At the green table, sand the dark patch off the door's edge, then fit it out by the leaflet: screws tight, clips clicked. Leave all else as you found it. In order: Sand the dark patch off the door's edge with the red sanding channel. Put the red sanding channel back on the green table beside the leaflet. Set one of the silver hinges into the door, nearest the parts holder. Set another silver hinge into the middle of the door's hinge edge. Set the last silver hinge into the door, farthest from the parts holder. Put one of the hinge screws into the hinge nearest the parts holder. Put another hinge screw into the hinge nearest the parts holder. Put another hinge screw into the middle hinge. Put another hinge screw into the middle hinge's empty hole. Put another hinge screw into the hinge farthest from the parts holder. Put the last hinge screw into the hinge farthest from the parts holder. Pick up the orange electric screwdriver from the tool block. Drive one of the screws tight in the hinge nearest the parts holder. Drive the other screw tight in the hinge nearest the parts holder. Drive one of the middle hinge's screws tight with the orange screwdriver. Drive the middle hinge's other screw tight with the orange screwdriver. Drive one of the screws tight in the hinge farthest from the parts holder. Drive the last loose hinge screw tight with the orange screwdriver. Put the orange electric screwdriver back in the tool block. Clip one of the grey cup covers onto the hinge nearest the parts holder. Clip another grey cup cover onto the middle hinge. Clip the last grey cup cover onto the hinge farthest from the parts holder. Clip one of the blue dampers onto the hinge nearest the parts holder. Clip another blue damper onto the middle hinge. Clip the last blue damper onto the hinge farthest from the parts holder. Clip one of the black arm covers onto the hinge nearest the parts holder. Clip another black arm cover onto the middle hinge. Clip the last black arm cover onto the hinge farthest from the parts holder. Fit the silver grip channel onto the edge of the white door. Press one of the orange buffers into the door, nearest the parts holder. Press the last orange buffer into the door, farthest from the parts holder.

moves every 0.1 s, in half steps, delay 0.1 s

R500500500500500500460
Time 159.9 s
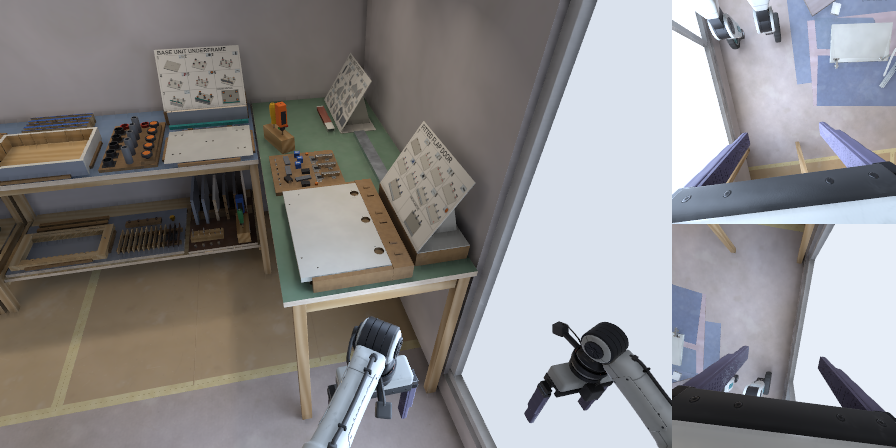C540 R630741368500600500598500522128e665702307 L520714350500600500402500478128e492657281

R500494500500500500460
R500486500500500500460e509486505
R500476500e517476510
R500468500500500500460e519470512
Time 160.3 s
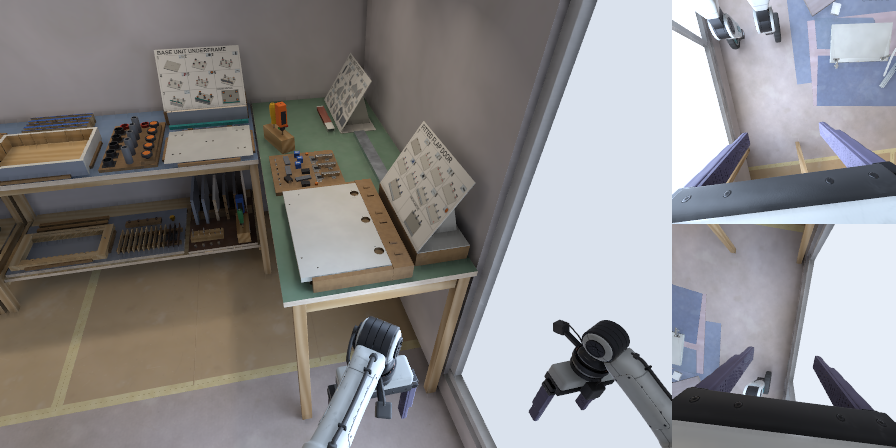C540 R630738368500600500598500522088e667699309 L520714350500600500402500478128e492657281

R500462500500500500460e517466512
R500460500500500500460e515462512
R500460500500500500460e515460512
R500502500500500500471
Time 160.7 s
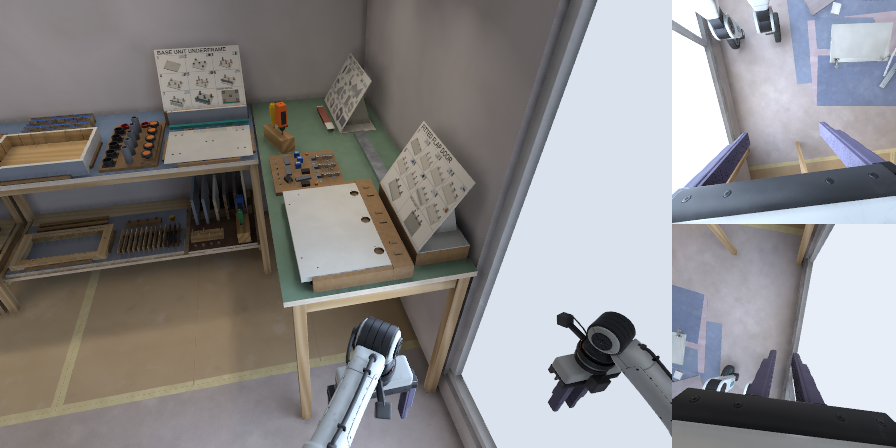C540 R630733368500600500598500522008e669695310 L520714349500600500402500478128e492657281

hold
hold
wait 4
L500502500502498498500
L500504502501496494500
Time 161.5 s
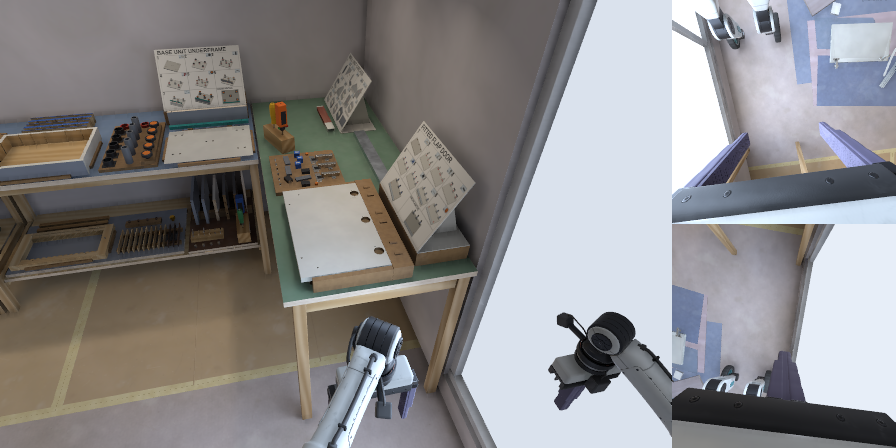C540 R630733368500600500598500522000e669695310 L520714350500600500402500478128e491657281

L502504502503494492500
L502506504505492489500e485518494
L502508504505492487500
L505512506507492487500e483530490
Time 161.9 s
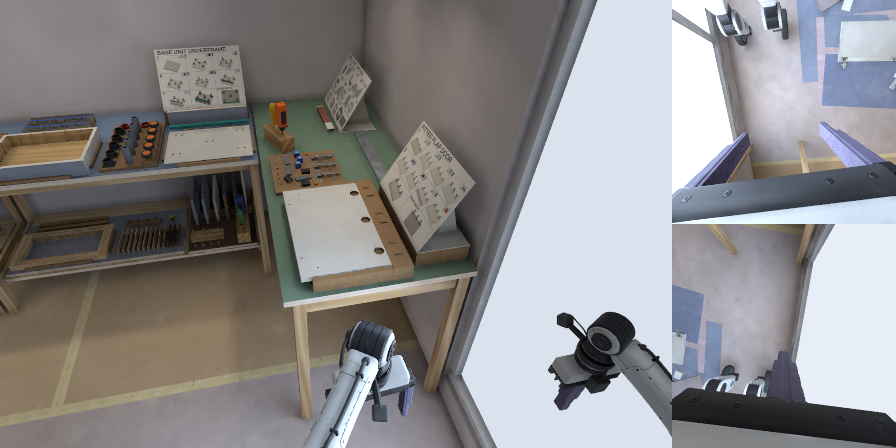C540 R630733368500600500598500522000e669694310 L521715350507600503404508473128e488660279

Re500504500 L511516509508492485500e480538486
L517520512512496483500e480542484
L526522517516500484500e482540484
L534524518520504484500e484546484
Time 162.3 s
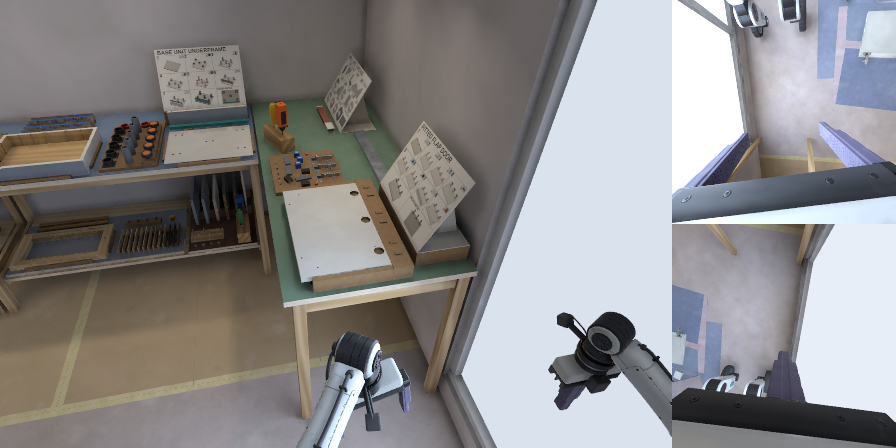C540 R630733368500600501598500522000e669695310 L524719352519598511407521470128e484669276

L541522522523506486500e488554481
L543518524527508485500e490556481
L545514523528508483500e489558475
L543504522532506482500e489560471
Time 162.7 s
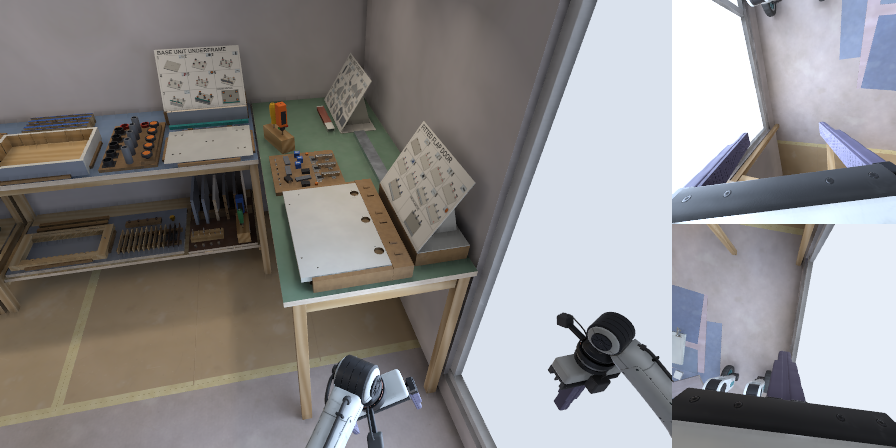C540 R630733368500600500598500522000e669695310 L533723357531591528409537481128e482681271

L539494522534504482500e490560467
L532484521538504482500e492564461
L524472520540502482500e491562455
L514458519547498485500e491558451
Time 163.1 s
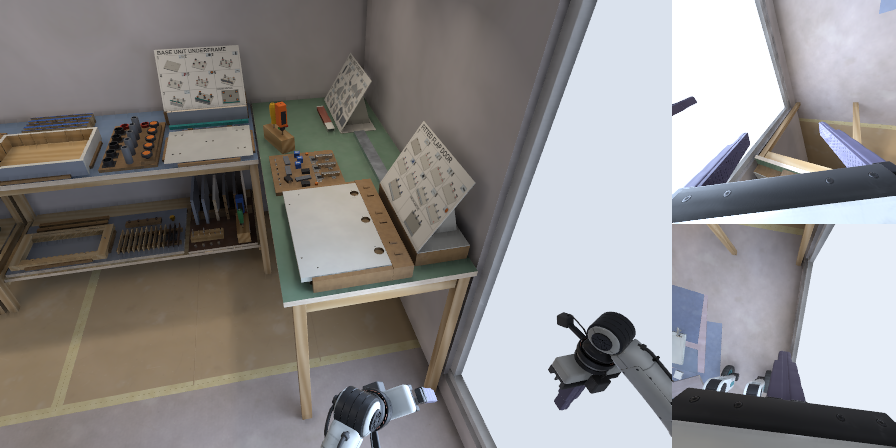C540 R630733368500600500598500522000e669695310 L541721362544575550415552496128e480695263

L501444528558498494500e491550449
L495436547566502511500e492528465
L501436562570508533500e493498493
L515440565572516549500e491474513
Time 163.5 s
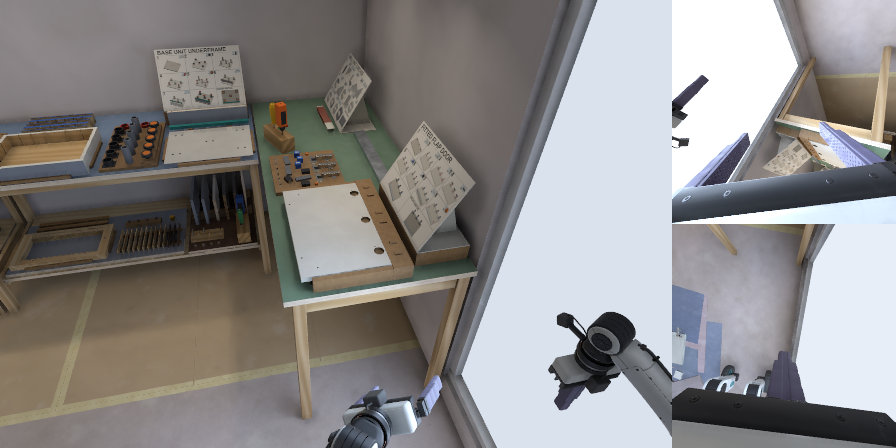C540 R630733368500600500598500522000e669695310 L541709370544547577414546521128e478700256

R500500500 L530442555573522559500e490460521
L542446538573526565500e492456523
L556454518573532567500e492454521
L566464497571540567500e492452519
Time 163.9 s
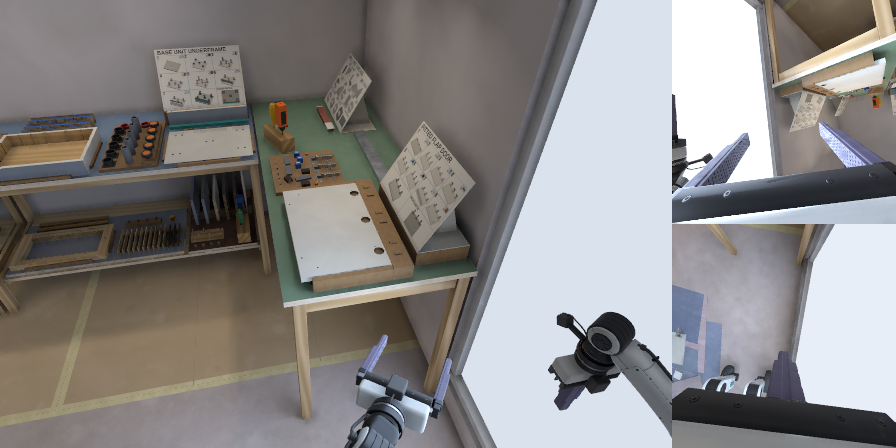C540 R630733368500600500598499522000e669695310 L549696381544519588413484547128e476691261

L568472479569544565500e494454517
L561474469562542554500
L551474468548540539500
L539474472537536528500e505480513
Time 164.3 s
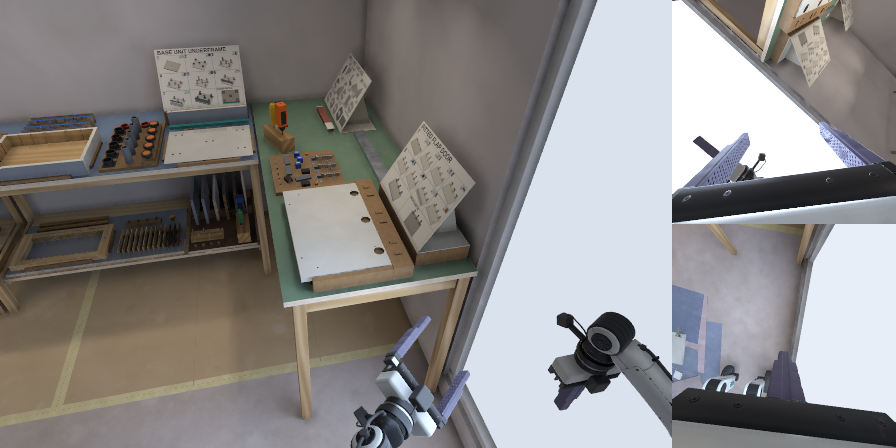C540 R630733368500600500598499522000e668695310 L563690376567502575450427547128e476683265

L528478475527534523500e507490511
L520482476519532524500e507490511
L510476479515528525500e507490511
L498466480512524523500e507492511
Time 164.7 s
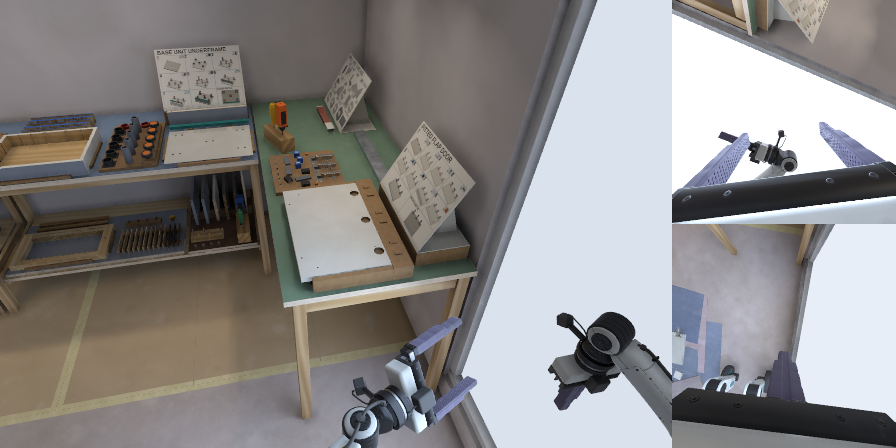C540 R630733368500600500598499522000e668695310 L569685370583504556477411540128e477680267

L482456486510520521500e505494506
L467452491506516521500e507496507
L457462494503510526500e507494509
L455488497499506530500e507492509
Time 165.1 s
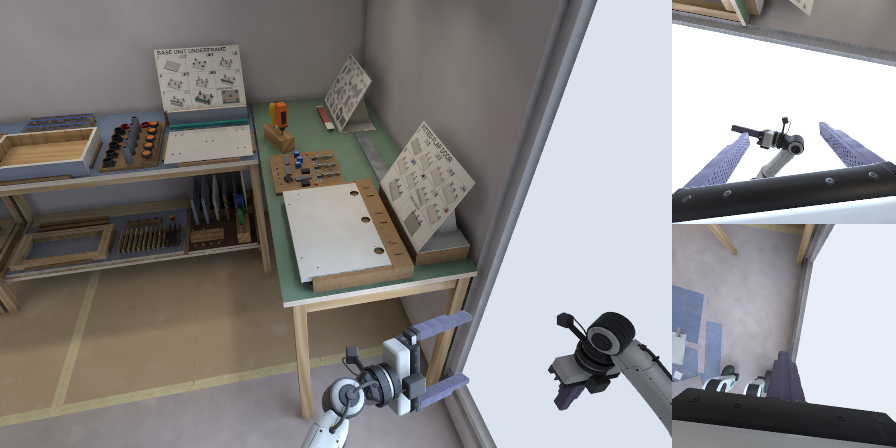C540 R630733368500600500598499522000e669695310 L563675368588515544498407536128e479679269

L459522494498508538500e511494511
L465554490499510548500e516496516
L470578485500514554500e520498520
L470590481498518559500e525496524
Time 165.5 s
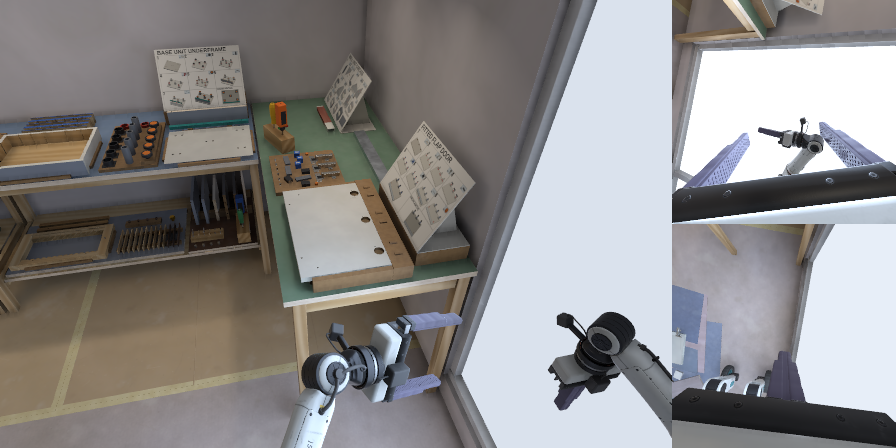C540 R630733368500600500598499522000e669695310 L555682366582544538531412536128e482678272

L465592478496520561500e527494525
L457586476494522559500e527490523
L449576477492520555500e526492521
L445562476489516551500e524490520
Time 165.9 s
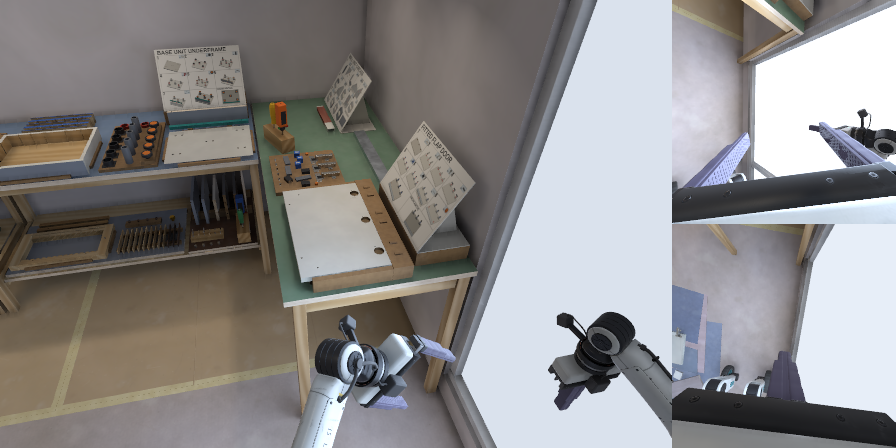C540 R630733368500600500598499522000e669695310 L546702361559577525571436530128e488676277

L445548476489514547500e524494518
L445536478489512543500e522494514
L447526477488510539500e519494512
L452518479490508535500e517494512
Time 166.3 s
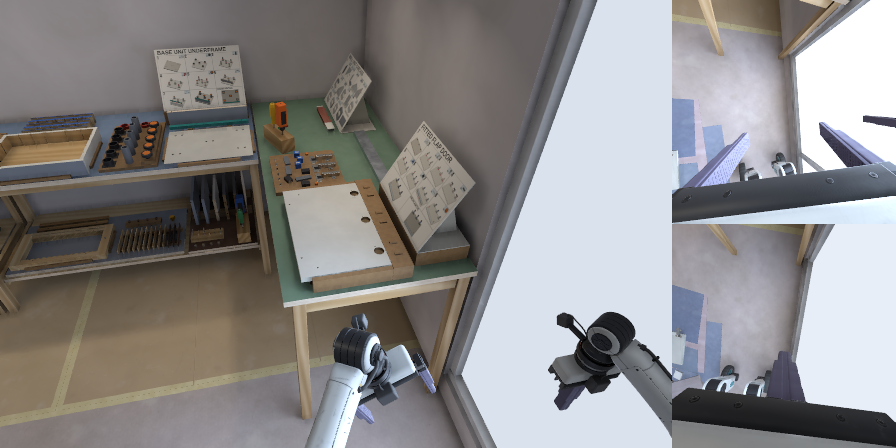C540 R630733368500600500598499522000e668695310 L532712355527596511592471525128e492675281

L456512483489506529500e517494510
L462506482489506525500e517498508
L468502485492504521500e513498509
L475500489494502517500e509494507
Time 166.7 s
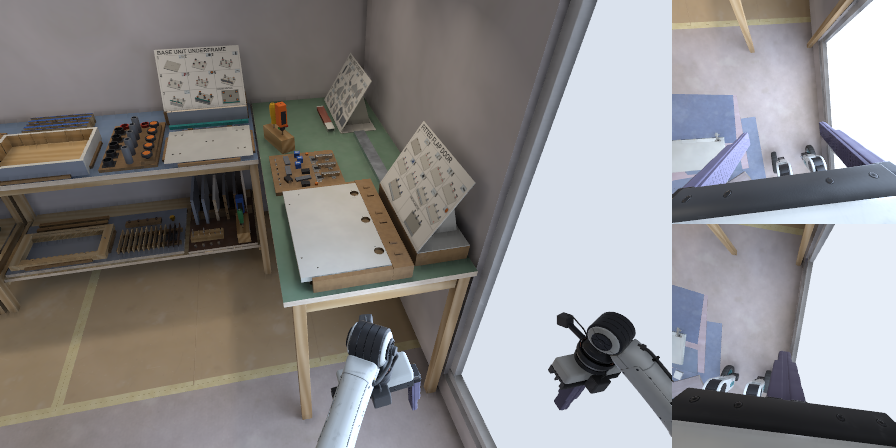C540 R630733368500600500598499522000e668695310 L524714352510599504597490522128e496674283

L481500490494502515500e511498505
L487500491495500511500
L493500495
hold
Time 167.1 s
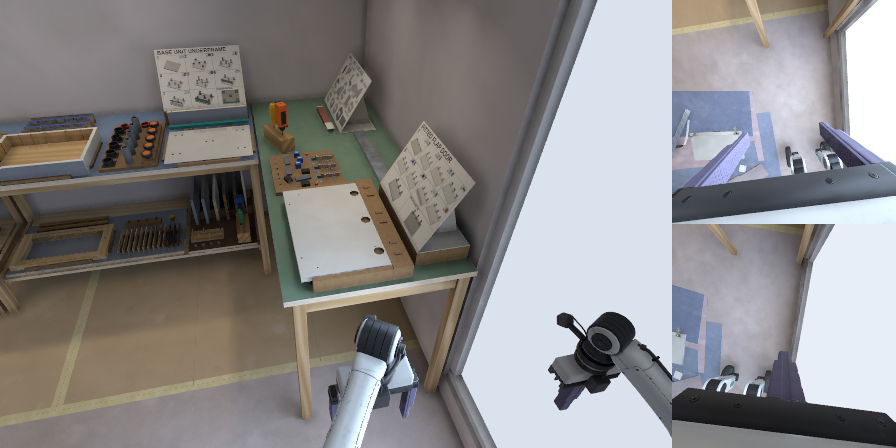C540 R630733368500600500598500522000e669695310 L521714350500600500598500522128e497674283

hold
L500500500
hold
L498500500
L485496494502496504500
L468492485505488506500e466490483
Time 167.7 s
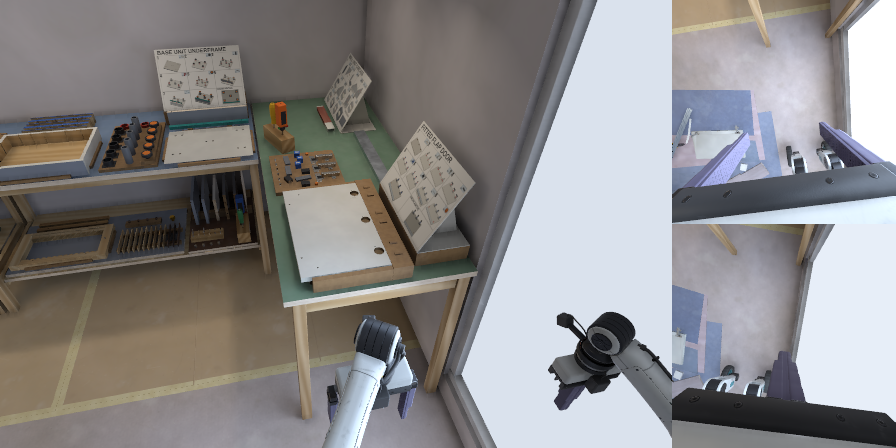C540 R630733368500600500598500522000e669695310 L519714349499600501597501523128e496674283

L447488477507482509500e444478468
L431484471509476511500e435474459
L424484464509472513500e432470449
L420484462509470513500e434460443
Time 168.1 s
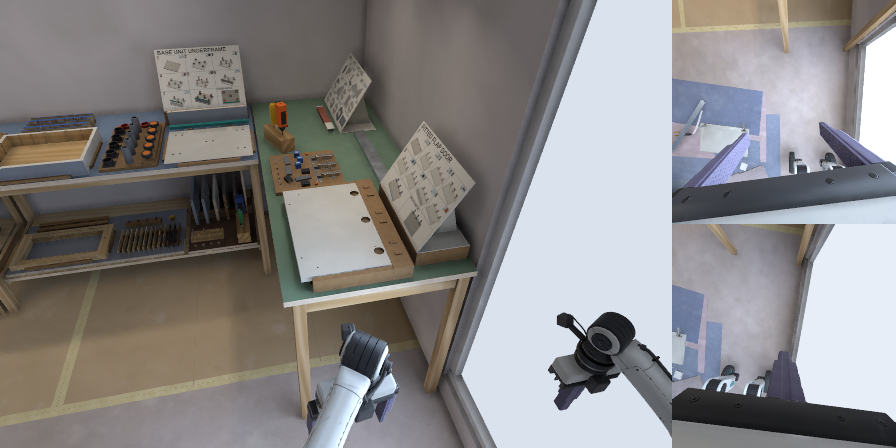C540 R630733368500600500598500522000e669695310 L503710342488599508590507543128e482668274

Re500500500 L417484461510470515500e442454442
L415486461510470515500e450462443
L415488461510470515500e458478446
L415488461508472515500e467494455
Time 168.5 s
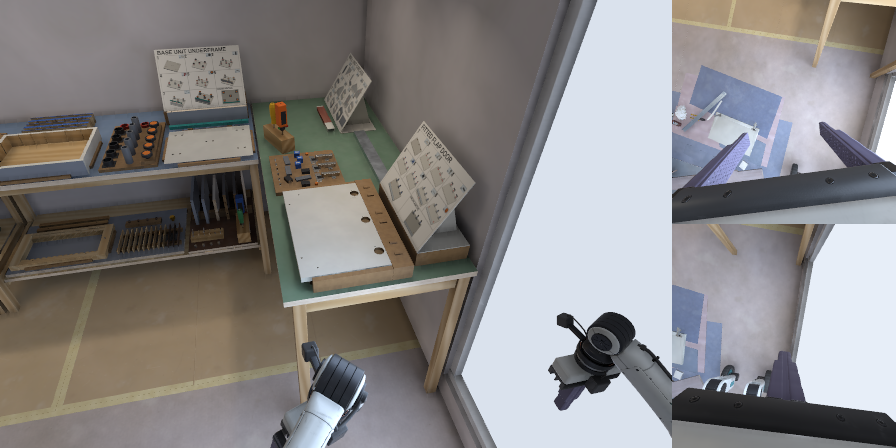C540 R630733368500600500598500522000e669695310 L486708334476597511578512561128e470661261

L415488461506470515500e471498455
L417490461508470515500e476496460
L426492462506474515500
L434492467505476513500
